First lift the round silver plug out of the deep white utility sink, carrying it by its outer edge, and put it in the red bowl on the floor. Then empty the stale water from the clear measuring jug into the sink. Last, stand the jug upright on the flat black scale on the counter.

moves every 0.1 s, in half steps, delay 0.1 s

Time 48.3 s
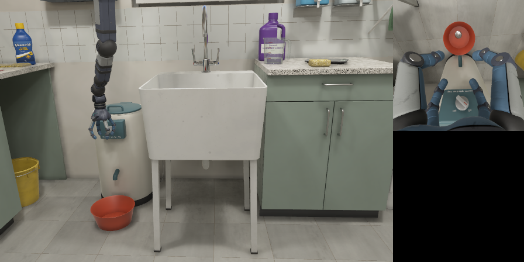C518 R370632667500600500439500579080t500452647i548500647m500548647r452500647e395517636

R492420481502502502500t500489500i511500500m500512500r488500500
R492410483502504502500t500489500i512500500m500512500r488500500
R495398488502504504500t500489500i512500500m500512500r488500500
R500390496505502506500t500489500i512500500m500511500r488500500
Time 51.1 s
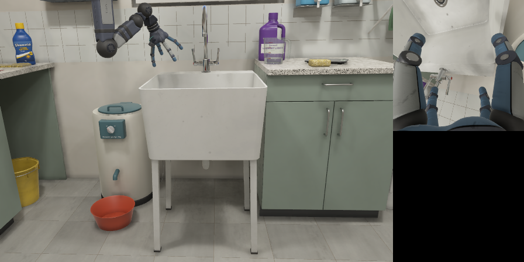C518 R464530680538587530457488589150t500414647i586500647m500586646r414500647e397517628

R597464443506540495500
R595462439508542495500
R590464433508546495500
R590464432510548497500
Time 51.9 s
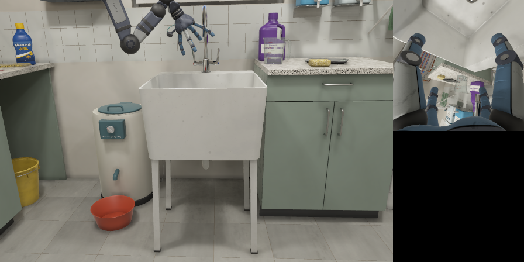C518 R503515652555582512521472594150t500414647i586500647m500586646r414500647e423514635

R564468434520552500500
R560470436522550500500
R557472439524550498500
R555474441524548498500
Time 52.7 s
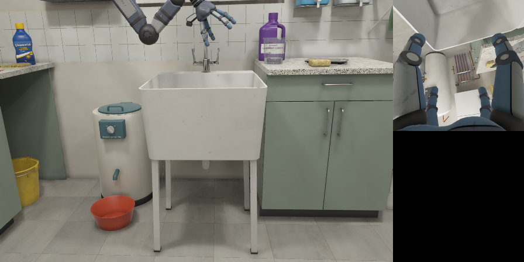C518 R528502624560580498573447542150t500414647i586500647m500586646r414500647e446504628

R512494483506514499500
R505496493
hold
hold
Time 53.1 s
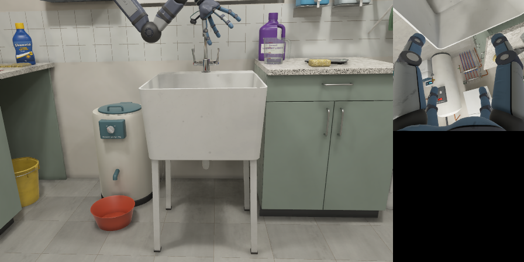C518 R530501621560580496577445533150t500414647i586500647m500586646r414500647e449502627

hold
B501496504
B501490510
B502483517
B502477524
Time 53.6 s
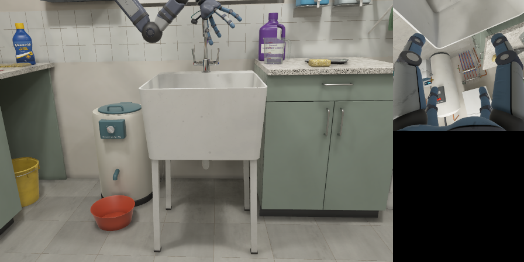C518 R532501621560580497576445534150t500414647i586500647m500586646r414500647e450502626

B503471532
B505465538
B506459544
B507453550
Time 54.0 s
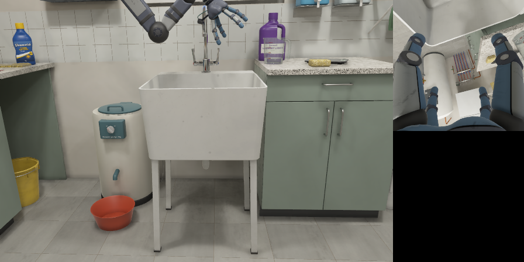C518 R541501624560580503572445542150t500414647i586500647m500586646r414500647e458502621

B507448556
B508444560
B509440564
B510436568
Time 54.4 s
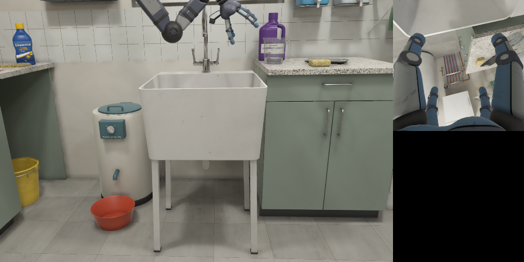C518 R555501631559580513564445554150t500414647i586500647m500586646r414500647e474502614

B511434572
B512432574
B512430576
B512428577
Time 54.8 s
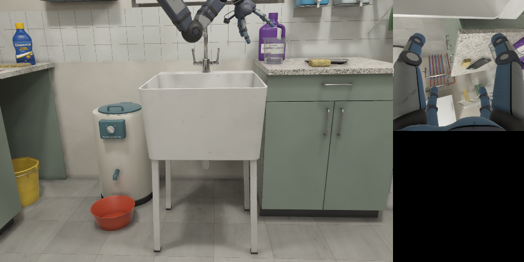C518 R572501644554580526550445566150t500414647i586500647m500586646r414500647e495502609

B512428578
B512429577
B512430576
B511431575
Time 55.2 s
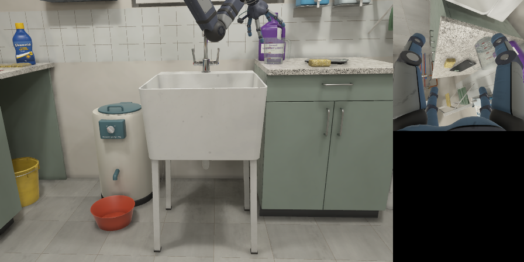C518 R586501661547580538533445576150t500414647i586500647m500586646r414500647e519502609

B511432573
B510435570
B510439566
B509443562
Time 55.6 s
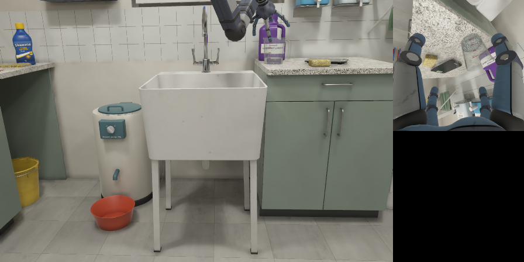C518 R595501679538580547516445582150t500414647i586500647m500586646r414500647e542502614

B508447557
B507451552
B506457546
B505463540
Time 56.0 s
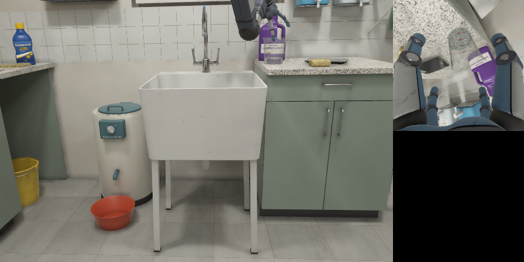C518 R599501694529580553502445583150t500414647i586500647m500586646r414500647e558502622

B503469534
B503474527
B502481520
B501488513
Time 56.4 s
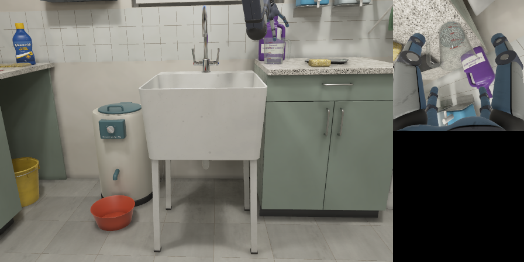C518 R601501703524580555494445583150t500414647i586500647m500586646r414500647e568502627

B500495506
hold
hold
hold
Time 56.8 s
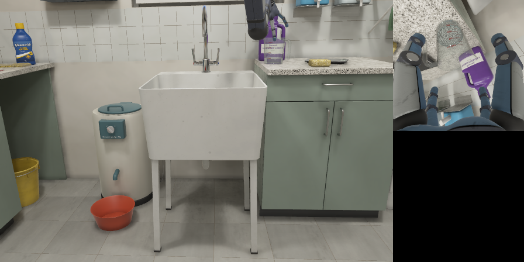C518 R600501704523580556493445583150t500414647i586500647m500586646r414500647e570502629

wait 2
R509512511492500501500
R522524525485498505500
R531534537479498507500
R533544540477498508500
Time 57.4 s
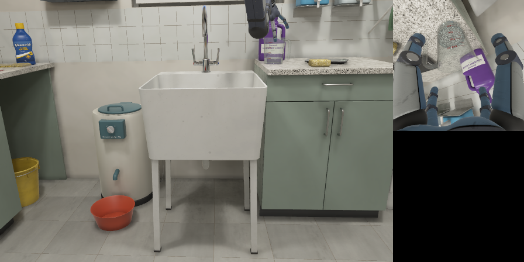C518 R603504707521583551493449586150t500414647i586500647m500586646r414500647e571499631

R528548538481498506500
R520546531488500503500
R512542523
R510538518
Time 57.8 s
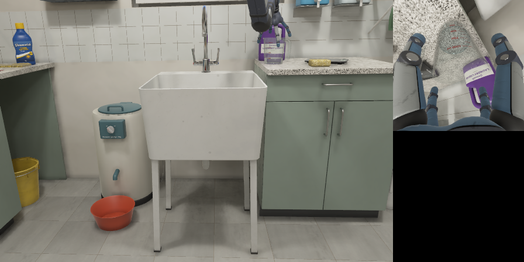C518 R608514714517591539494462592150t500414647i586500647m500586646r414500647e575493638

R506530513500500500500
R504522509
hold
R500504500
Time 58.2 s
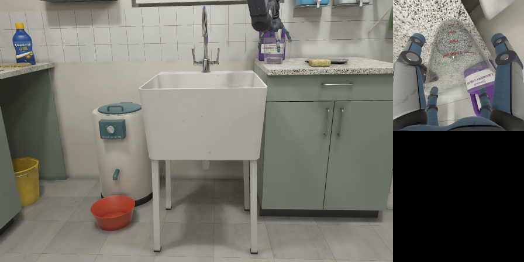C518 R610521718517591538495462592150t500414647i586500647m500586646r414500647e575493638

hold
R500500500
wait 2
Rt500504500i497500500m500496501r503500500
Rt500505500i495500500m500494501r505500500
Rm500495500
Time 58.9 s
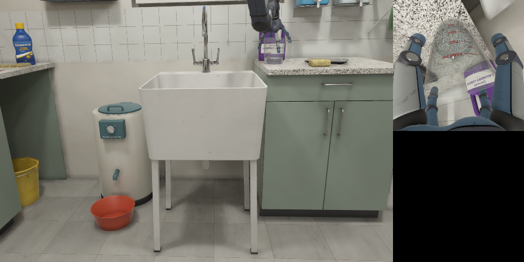C518 R610521718517591538495462592150t500415647i585500647m500585646r415500647e575493638

Rt500504500i497500500m500496500r503500500
Ri496500500m500497500r504500500
Rt500503500m500496500
Rt500503499i497500499r503500499
Ri497500499m500496499r503500499
Rt500503500i496500500m500496500r503500500
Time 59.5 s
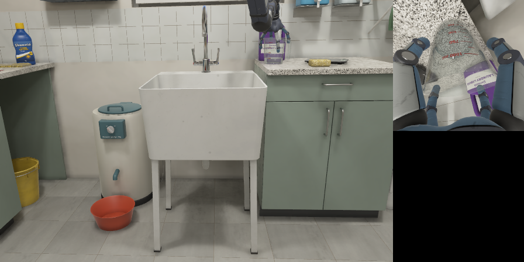C518 R610521718517591538495462592136t500423647i576500647m500576647r424500647e575493638

Rt500503500i495500500m500496500r505500500
Rt500504500i495500500m500495500r505500500
Ri496500500
Rt500503500i495500500m500496500r505500500
Rt500503500i495500500m499500500r505500500
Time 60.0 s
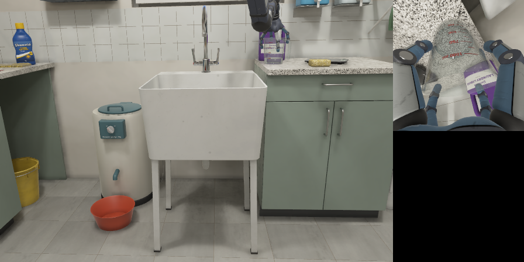C518 R610521718517591538495462592126t500428646i570500647m500570647r429500647e575493638

Rt500504500i495500500m500501500r505500500
Rt500499500i500501500r505500500
Rr505500500
Rr505500500
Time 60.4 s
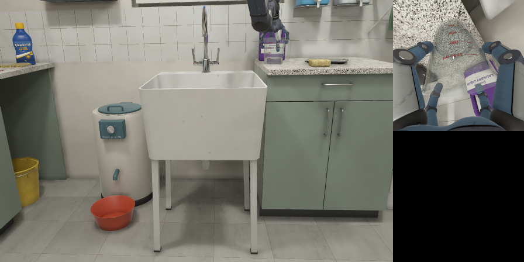C518 R610521718517591538495462592125t500430646i567500646m500571647r435500647e575493638

Rt500499500i500499500r505500500
Rt500505501i495499501m500495501
Rt500512501i487499501m500487501r512500500
Rt500517501i478500500m500479501r520500499
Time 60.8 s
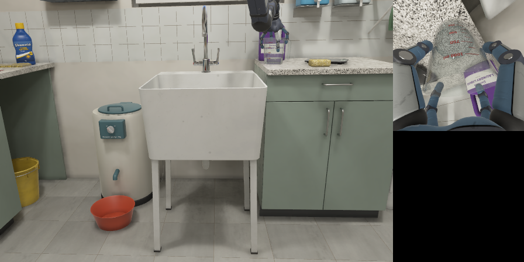C518 R610521718517591538495462592125t500429647i568500647m500570647r438500646e575493638

Rt500516501i477500500m500478501r522500499
Rt500515500
Rt500515500i478499500
Rm499481501
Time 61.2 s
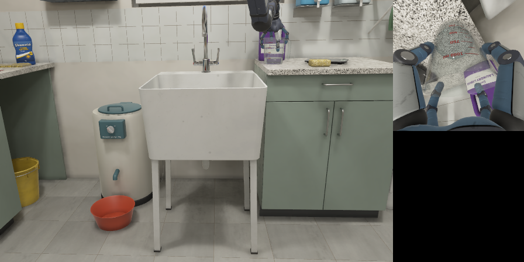C518 R610521718517591538495462592119t500432647i566501647m500567647r439500647e575493638

hold
hold
R498484496
R493466494501496497500
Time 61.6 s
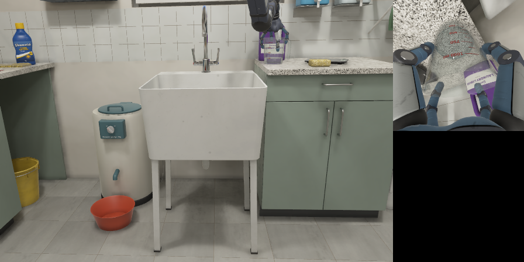C518 R610521718517591538494462592118t500432647i566501647m500567647r439500647e575493638

R471444489503484492500
R447436478505470487500
R430454469507460482500
R425480469506456478500
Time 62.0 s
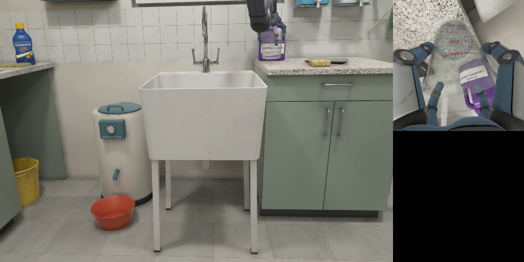C518 R604511715517589542482461590118t500432647i566500647m500566647r439499647e573494637

R425500467507454475500i478498500m500483501
R432506469509454476500
R439512470507456477500
R445514474508456474500
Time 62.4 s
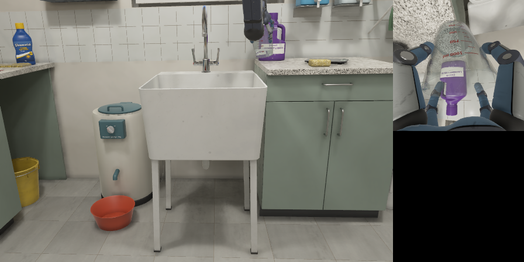C518 R588510708516583553446462576118t500431647i566500647m501565647r440499647e564503628

R449518474510456472500
R456520474510458472500
R459520476511460469500
R462522477511460469500
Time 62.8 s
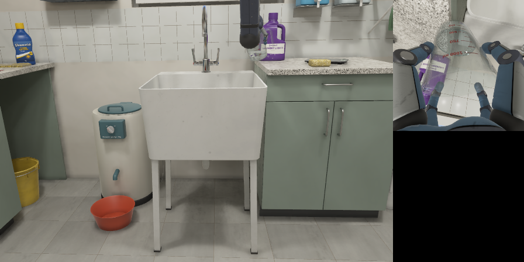C518 R577513702514576563419472551118t500431647i566500647m501565647r440499647e558511615

R464524478512462467500
R467524479513462466500
R468526477513464466500
R469526479513466466500i477497500m498483501
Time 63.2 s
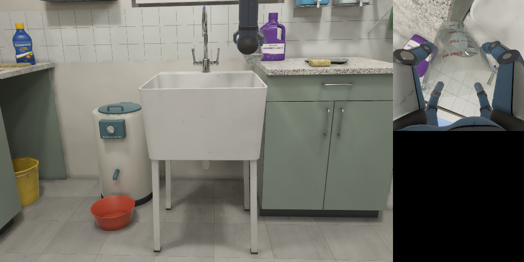C518 R569518698511567573403492523118t500431647i566500647m501565647r440499647e553516599

R472524480515468465500
R472522480516470467500
R473520479518476470500
R478516479519480474500
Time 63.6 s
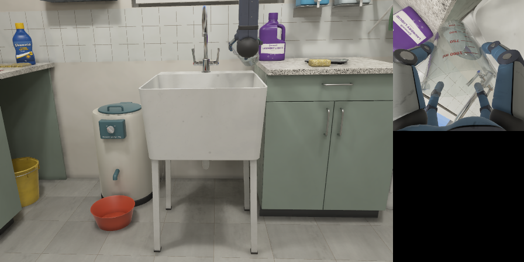C518 R562524694508557582401516499118t500431647i566500647m501565647r440499647e551517582

R480514480518482477500
R479514481518484477500
R479512481518486477500
R482512479519486479500
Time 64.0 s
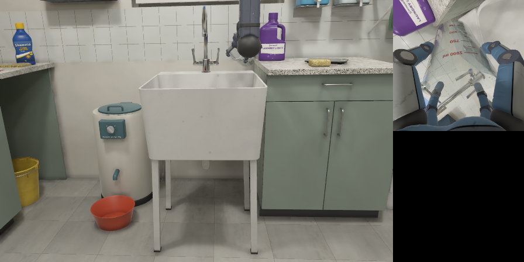C518 R557527689506544589407535488118t500432647i566500647m501565647r440499647e550516569

R483512481518488481500
R482510479519490483500
R480508480521490482500i478496500r521500499
R482510479521490482500
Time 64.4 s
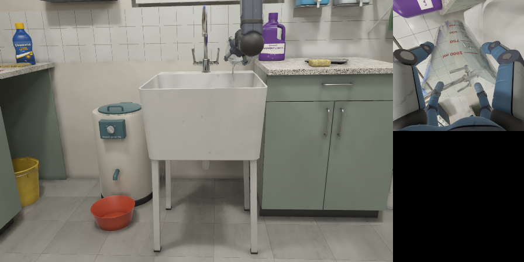C518 R553530685503532595414550486118t500432647i566500647m501565647r440499647e551513559

R483510481521490482500
R485508480521492484500
R484508479522492486500
R483510477522492486500
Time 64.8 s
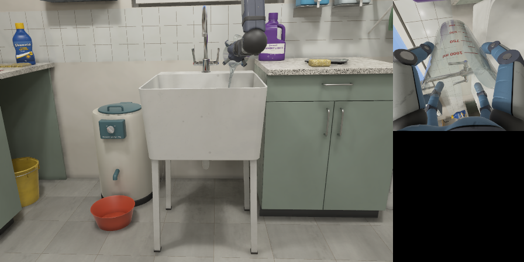C518 R549532681499517599423562489118t500432647i566500647m501565647r440499647e552511553

R483512475524494485500
R483510475526494484500
R486508478522494486500
R490506482518496490500
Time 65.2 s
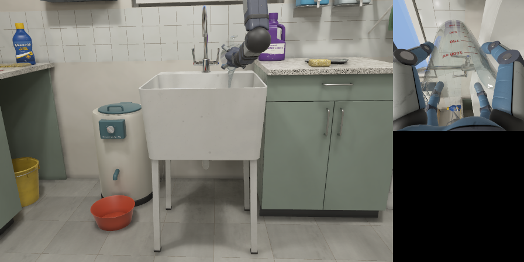C518 R546534675495500600431572496118t500431647i566499647m501565647r440499647e555510550

R494502492511498495500
hold
hold
Ri477495500r521499499
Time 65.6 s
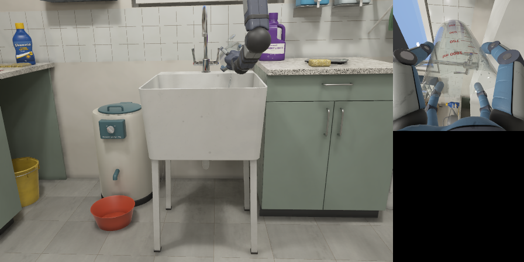C518 R544534673493492599434575501118t500431647i566499647m501565647r440499647e555510551

hold
hold
R500500500
hold
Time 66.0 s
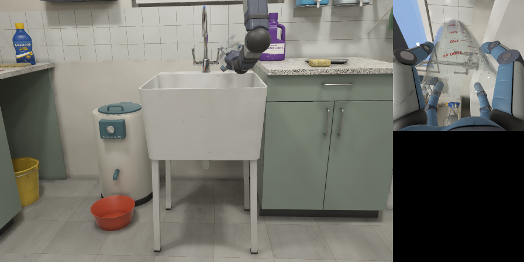C518 R544534673493492599434575501118t500431647i566499647m501565647r440499647e555510551

hold
hold
hold
hold
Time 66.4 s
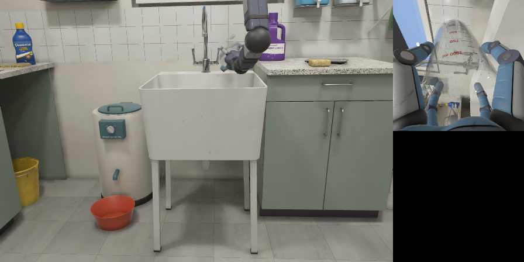C518 R544534673493492599434575501118t500431647i566499647m501565647r440499647e555510551

R505494507493502505500
R510488513485504511500
R518480521478506519500
R522476525472508525500
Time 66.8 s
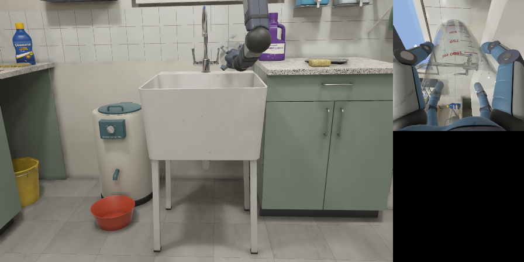C518 R545533675494497600431572498118t500431647i566499647m501565647r440499647e555510550

R528474529471510528500
R529472531471512528500
R531472532473516527500
R534472533473518529500
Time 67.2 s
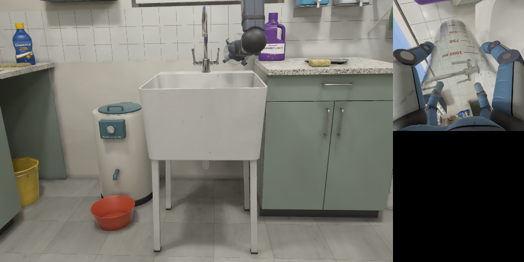C518 R551529681500519598417556490118t500431647i566499647m501565647r440499647e551511552

R538472532473518529500
R543470534476520530500
R546468536476524530500
R552466539477528532500t500517500i478495499m498485500
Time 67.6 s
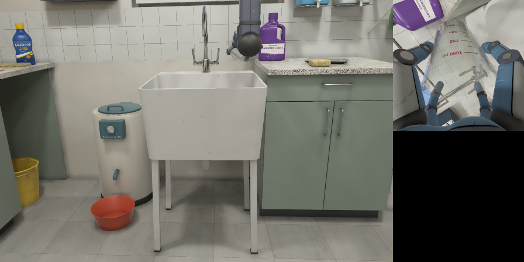C518 R559523687507538592406533493118t500431647i566499647m501565647r440498647e549515565

R556466539479530533500
R562464538481532532500
R570462539481534532500
R574462540483536531500
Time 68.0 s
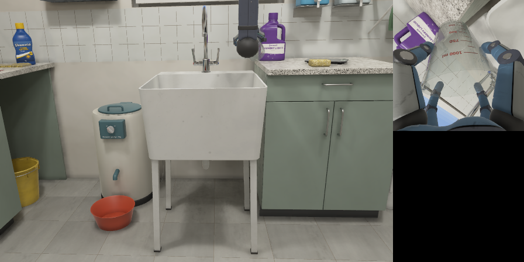C518 R572516695515555582401509512118t500431647i566499647m500565647r440498647e552517588

R581462536487538530500
R588462531489540529500
R590460531493540529500
R593458529494540527500
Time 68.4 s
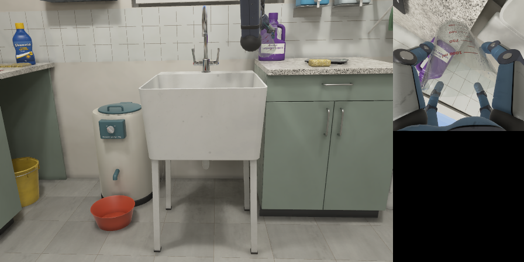C518 R589508703522568570409489539118t500431647i566499647m500565647r440498647e560512612

R596460526496542526500
R599462522497542523500
R600468515497542523500
R601470512500544524500
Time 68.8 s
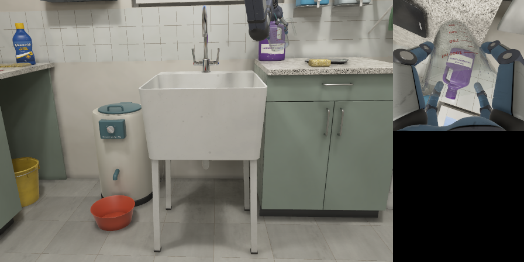C518 R610500709528575560429474565117t500431647i566499647m500564647r440498647e572501629

R604476507500544524500
R604482503499544522500
R603488496501544522500
R602496493501546522500
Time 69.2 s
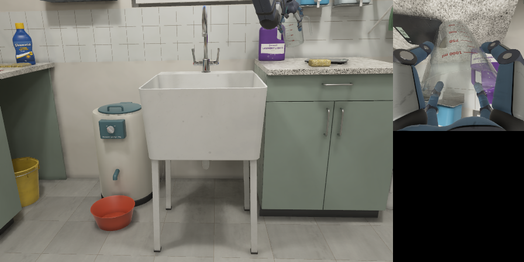C518 R632495710531581549460464584117t500431647i566499647m500564647r440498647e585489637

R599506487501546522500
R598514484501546522500
R593530479501544522500i478495500m498486501r521499499
R586540478501542522500
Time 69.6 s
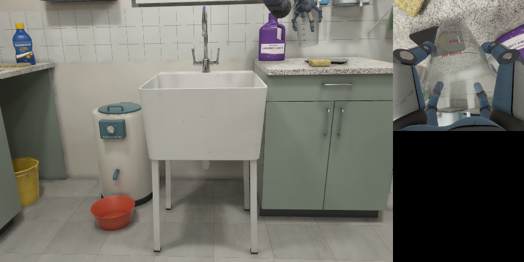C518 R654497707532587538498460592117t500431647i566499647m500564647r440498647e597477639

R564540481500534515500
R542530486500524509500
R520518491500512504500
hold
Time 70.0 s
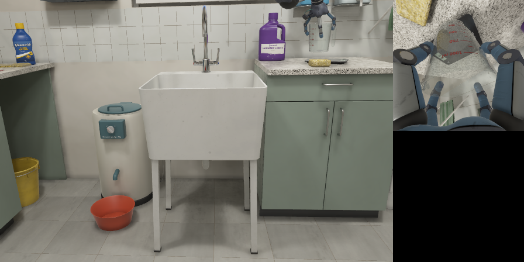C518 R669505703530591530526462589118t500431647i566499647m500564647r440498647e605468638

hold
R500500500
hold
hold
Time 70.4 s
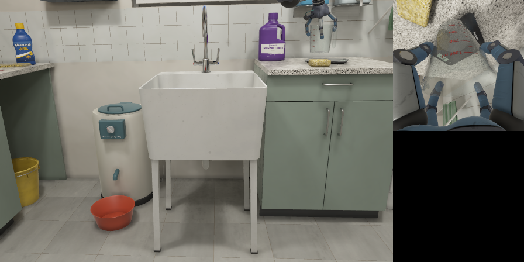C518 R669506703530591530528462588118t500431647i566499647m500564647r440498647e606468638

hold
hold
hold
R501498502
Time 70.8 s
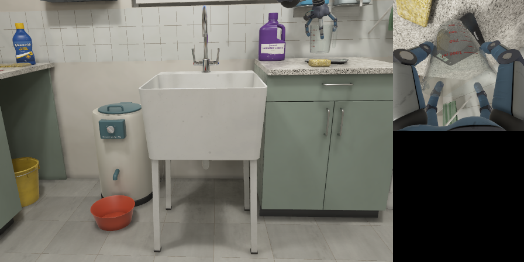C518 R669506703530591530528462588118t500431647i566499647m500564647r440498647e606468638

Ri478494500m499487501
hold
R500500500
hold
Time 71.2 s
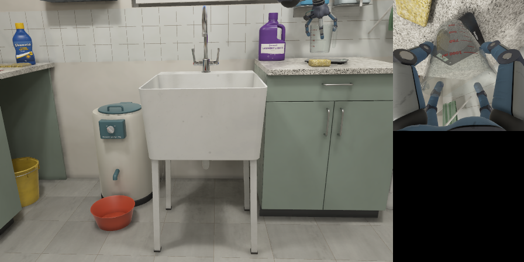C518 R670506703530591530528462588118t500431647i566498647m500565647r440498647e606467638

B503496501
B512488500
B523478500
B529472500
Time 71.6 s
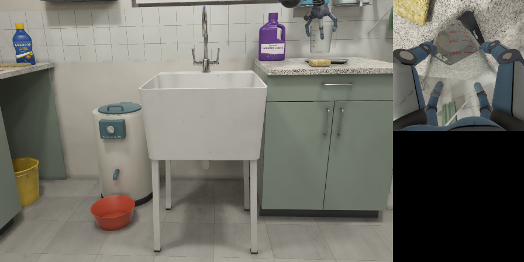C518 R671506705530591530528462588118t500431647i566498647m501565647r440498647e608467640

B526474500
B517483500
hold
hold
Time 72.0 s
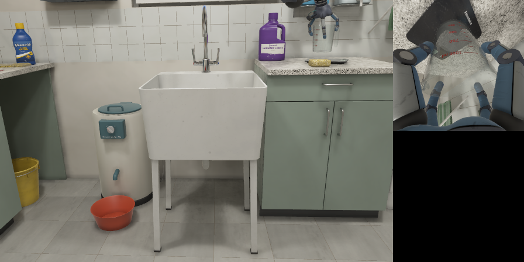C518 R679505718530591530527462588118t500431647i566498647m501565647r440498647e615467653

hold
hold
hold
hold
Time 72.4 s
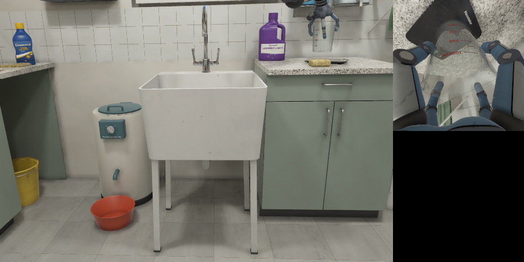C518 R679506718530591530528462588118t500431647i566498647m501565647r440498647e615467653

R500514500
R500528500
R499536498
R500536500
